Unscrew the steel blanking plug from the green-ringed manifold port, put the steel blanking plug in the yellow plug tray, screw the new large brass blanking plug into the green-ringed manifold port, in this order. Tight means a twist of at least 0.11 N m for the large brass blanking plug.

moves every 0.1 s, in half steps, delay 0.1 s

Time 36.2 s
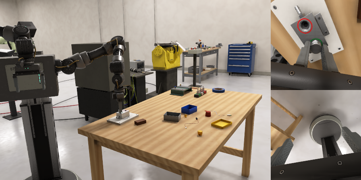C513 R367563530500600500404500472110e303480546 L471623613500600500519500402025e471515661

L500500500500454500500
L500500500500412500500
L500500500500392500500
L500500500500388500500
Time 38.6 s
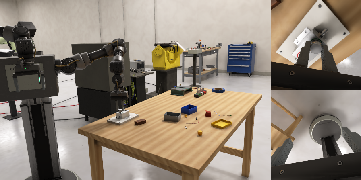C513 R367563530500600500404500472110e303480546 L471623613500600500400500503025e471520663

L498500501500388500500
L498500501500396500500
L498500501500436500500
L498500501500474500500
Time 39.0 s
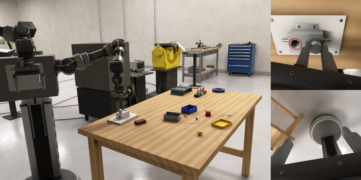C513 R367563530500600500404500472110e303480546 L471623613500600500428500430025e471520664

hold
hold
L500500500500502500510
hold
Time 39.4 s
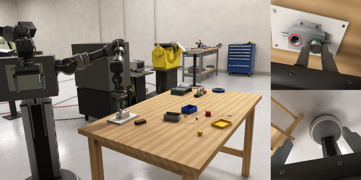C513 R367563530500600500404500472110e303480546 L471623613500600500437500423025e471520664

hold
hold
L499500498500506500500
L497500500500546500500
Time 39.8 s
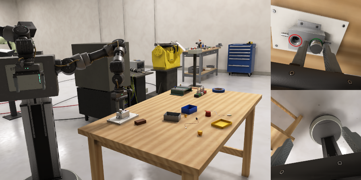C513 R367563530500600500404500472110e303480546 L471623613500600500436500423035e471520664

L498500501500588500500
L500498500500608500500
L500498500500610500500
L500500500500612500500
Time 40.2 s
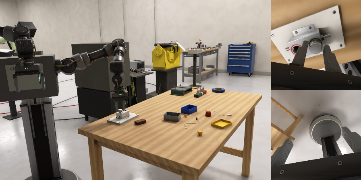C513 R367563530500600500404500472110e303480546 L471623613500600500403500477035e471520664

L500500500500610500500
L500498500499610498500
L500498500499612498500
L500500500500612500500
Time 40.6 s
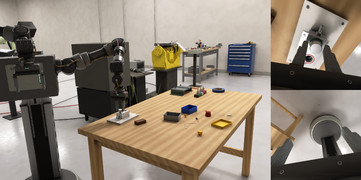C513 R367563530500600500404500472110e303480546 L471623613500600500417500555035e471519663

L500500500500612500500
L500500500500612500500
L498500501500612497500
L500498500499612498500
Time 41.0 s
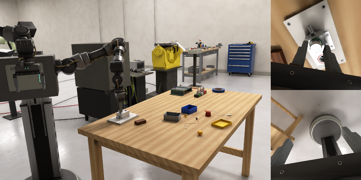C513 R367563530500600500404500472110e303480546 L471623613499600500475500597035e471518663

L500498500500610500500
L500500500500610500500
L499500498500612500500
L500500500500612500500
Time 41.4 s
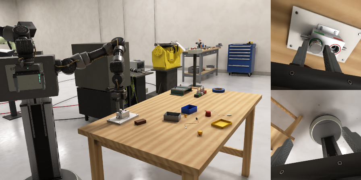C513 R367563530500600500404500472110e303480546 L471623613500600500563500578035e471517662

L498500501500612500500
L498500501500610500500
L500500500499612498500
L500500500499610498500
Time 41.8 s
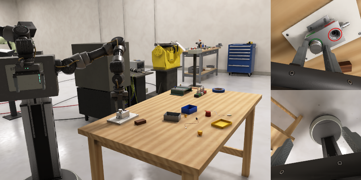C513 R367563530500600500404500472110e303480546 L471623613500600500599500516035e471517662

L500498500500610500500
L499498498500612500500
L499500498500612500500
L498500501500612500500
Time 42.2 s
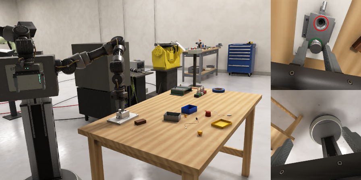C513 R367563530500600500404500472110e303480546 L471623613500600500572500430035e471516661

L500500500500604500500
L500498500500564500500
L500498500500524500500
hold
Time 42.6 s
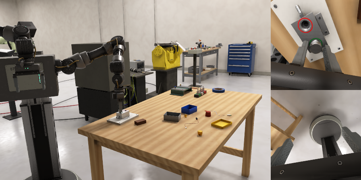C513 R367563530500600500404500472110e303480546 L471623613499600500520500402035e471515661

L500500500500500500466
hold
hold
hold
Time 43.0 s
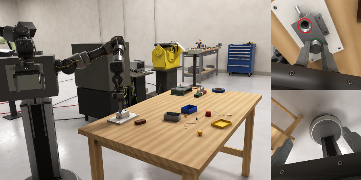C513 R367563530500600500404500472110e303480546 L471623613499600500519500402025e470515661

L500500500500492500500
L500500500500452500500
L500500500500412500500
L500500500500392500500
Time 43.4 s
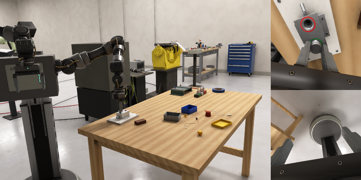C513 R367563530500600500404500472110e303480546 L471623613499600500533500406025e470515661

L500500500500388500500
L500500500500390500500
L500500500500388500500
L500498500500388500500
